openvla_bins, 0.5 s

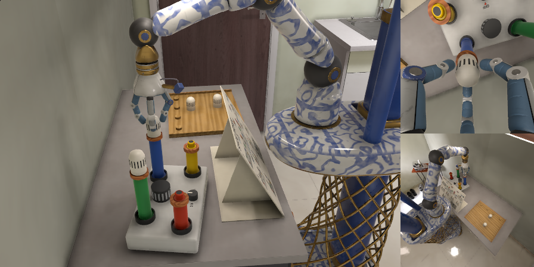R -136 -35 1032, 2 86 50, -80 32 -51, 46, tips 0 -31 146, 27 16 147, -27 16 146. Base. Camera 1552, -3 -86 -51

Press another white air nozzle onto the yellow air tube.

131 85 132 128 128 128 88 128 127 129 128 128 128 127 128 128 128 128 128
